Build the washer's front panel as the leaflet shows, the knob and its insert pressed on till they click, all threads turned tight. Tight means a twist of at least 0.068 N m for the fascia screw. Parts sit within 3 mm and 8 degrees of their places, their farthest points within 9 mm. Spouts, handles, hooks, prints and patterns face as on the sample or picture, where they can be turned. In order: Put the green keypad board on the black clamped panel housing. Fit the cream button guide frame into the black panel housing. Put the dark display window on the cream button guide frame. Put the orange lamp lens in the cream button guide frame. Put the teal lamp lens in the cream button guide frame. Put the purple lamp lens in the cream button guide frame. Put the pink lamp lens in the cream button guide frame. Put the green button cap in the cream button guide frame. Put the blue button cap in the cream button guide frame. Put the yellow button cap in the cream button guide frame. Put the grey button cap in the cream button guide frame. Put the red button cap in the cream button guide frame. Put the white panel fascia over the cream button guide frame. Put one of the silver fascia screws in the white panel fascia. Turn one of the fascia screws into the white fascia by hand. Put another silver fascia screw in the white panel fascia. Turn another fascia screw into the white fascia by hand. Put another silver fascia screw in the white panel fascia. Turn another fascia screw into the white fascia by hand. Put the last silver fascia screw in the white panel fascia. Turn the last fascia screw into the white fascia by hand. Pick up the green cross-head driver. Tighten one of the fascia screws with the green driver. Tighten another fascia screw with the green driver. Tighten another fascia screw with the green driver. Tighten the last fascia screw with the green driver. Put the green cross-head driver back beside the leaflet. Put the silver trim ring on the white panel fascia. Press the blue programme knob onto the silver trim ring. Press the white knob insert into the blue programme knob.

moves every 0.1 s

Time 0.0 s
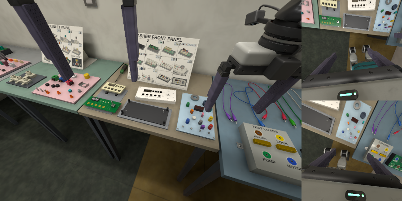C545 R558565306500600500600500495128e620510264 L475535303500600500600500496128e408481271

hold
B500500503
B500500513
B500500526
L499500500 B500500538
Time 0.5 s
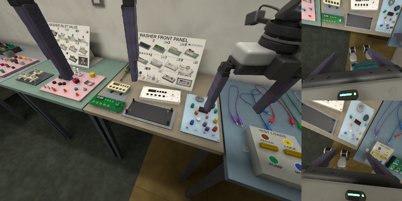C545 R558565306500600500600500495128e620510262 L475535303500600500600500496128e409481272

R499500500 B500500548
R499500501 L499500500 B500500558
B500500566
R499500500 B500500571
B500500575
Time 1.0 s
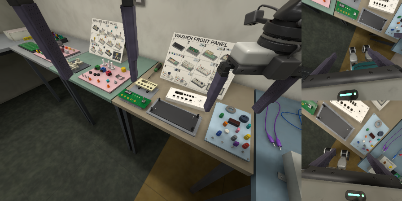C545 R558565306500600500600500495128e621510261 L474535303500600500600500496128e409481273

B500500576
B500500575
B500500572
B500500567
B500500559
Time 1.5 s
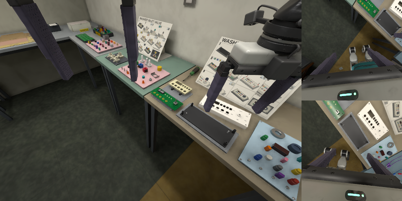C545 R558565306500600500600500495128e619510264 L474535303500600500600500496128e408481271

B500500550
B500500540
R501500500 B500500528
B500500515
R501500499 L501500500 B503500504
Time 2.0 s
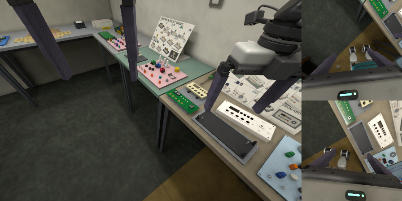C545 R558565306500600500600500495128e619510264 L474535303500600500600500496128e408481271

R501500499 B513500500
B528500499
B543500500
B553500500
B557500501
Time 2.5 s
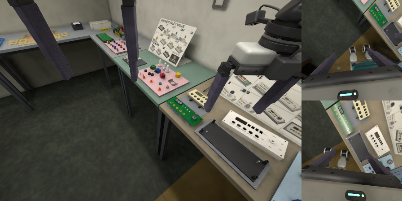C545 R558565306500600500600500495128e620510261 L475535303500600500600500496128e408481267

B555500500
B548500500
B538500500
B524500500
hold
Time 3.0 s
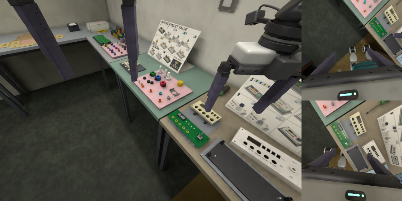C545 R558565305500600500600500495128e620510263 L475536303500600500600500496128e408481270

B500500494
B498500484
B499500472
R501501501 L501501501 B500500461
L501500500 B501500452
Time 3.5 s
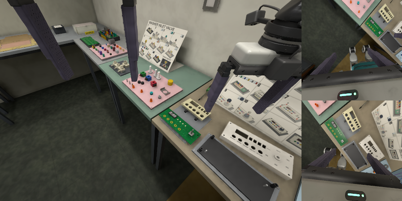C545 R558565306500600500600500495128e619510266 L475535303500600500600500496128e407481269

B501500444
R501500500 B500500436
L501500500 B500500430
B500500426
B500500423
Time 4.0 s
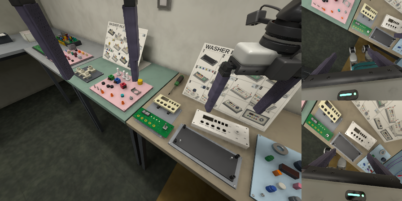C545 R559565306500600500600500495128e620510264 L475535303500600500600500496128e408481271

B500500421
B500500422
B500500424
B500500428
B500500433
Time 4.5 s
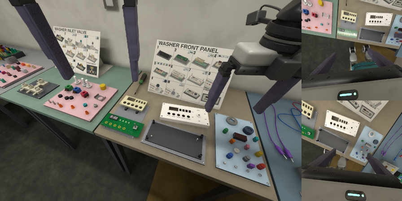C545 R559565305500600500600500495128e619510267 L475535303500600500600500496128e407481268

B500500439
B500500447
B500500456
B500500466
R499500500 L499500500 B500500477
